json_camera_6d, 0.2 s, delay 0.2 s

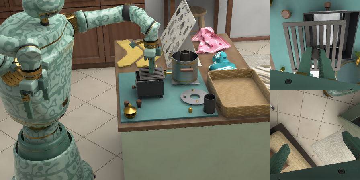R -338 56 1385, 4 86 51, 27 -50 82, 110. L 79 -96 1849, 5 86 51, 20 -51 84, 15. Base. Camera 1024, -4 -86 -51
{"right": {"position": [-0.338, 0.056, 1.385], "rotation": [-0.963, -0.102, 0.250, 0.267, -0.503, 0.822], "gripper": 0.110}, "left": {"position": [0.079, -0.096, 1.849], "rotation": [-0.978, -0.061, 0.201, 0.204, -0.508, 0.837], "gripper": 0.015}, "base": [0.000, 0.000, 0.000]}

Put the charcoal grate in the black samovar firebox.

{"right": {"position": [-0.338, 0.055, 1.385], "rotation": [-0.963, -0.101, 0.251, 0.267, -0.501, 0.823], "gripper": 0.110}, "left": {"position": [0.067, -0.101, 1.890], "rotation": [-0.978, -0.069, 0.195, 0.203, -0.511, 0.835], "gripper": 0.000}, "base": [0.000, 0.000, 0.000]}
